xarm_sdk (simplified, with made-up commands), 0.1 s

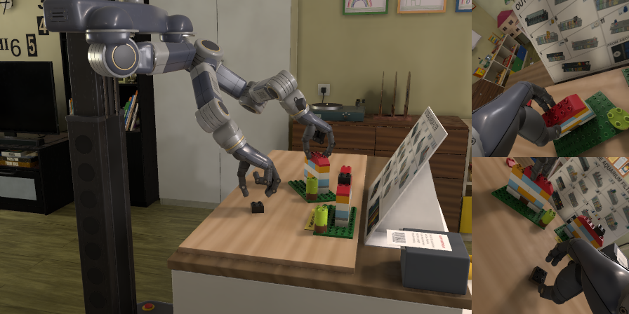R 438 -141 69, 0 0 -100, 92 38 0, 43, tips 15 17 124, 23 75 125, 6 75 125, -10 40 66, -22 39 59. L 568 85 122, -3 3 -100, -90 -44 1, 32, tips 14 -21 124, 23 -68 125, 4 -68 124, -10 -43 56, -22 -42 51. Base. Camera 716 -1287 456, -27 93 -24, 96 28 -1
right.set_servo_cartesian([437.8, -141.0, 69.4, 179.9, 0.0, 112.3])
right.set_gripper_position(381)
right.move_thumb(15.3, 17.3, 124.1)
right.move_index(23.5, 75.3, 125.2)
right.move_middle(6.4, 75.3, 124.7)
right.move_ring(-9.9, 40.0, 65.8)
right.move_little(-21.5, 38.7, 59.3)
left.set_servo_cartesian([567.8, 85.2, 122.1, 179.3, 2.0, -64.0])
left.set_gripper_position(284)
left.move_thumb(14.2, -21.1, 123.8)
left.move_index(23.4, -68.3, 125.0)
left.move_middle(4.5, -67.9, 124.4)
left.move_ring(-9.8, -43.4, 55.9)
left.move_little(-21.8, -41.8, 51.1)
base.move(0.0, 0.0, 0.0)

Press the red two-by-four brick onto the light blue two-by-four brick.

right.set_servo_cartesian([437.4, -140.8, 69.5, 179.9, 0.0, 112.4])
right.move_thumb(15.5, 16.6, 124.1)
right.move_index(23.5, 75.2, 125.1)
right.move_middle(6.4, 75.4, 124.7)
right.move_little(-21.3, 38.6, 59.3)
left.set_servo_cartesian([568.7, 88.4, 138.4, 179.2, 2.0, -64.5])
left.set_gripper_position(379)
left.move_thumb(15.2, -17.1, 123.8)
left.move_index(23.4, -74.8, 124.9)
left.move_middle(5.5, -74.9, 124.4)
left.move_ring(-9.8, -39.4, 59.8)
left.move_little(-21.8, -41.9, 54.1)
base.move(-0.1, -0.1, 0.0)
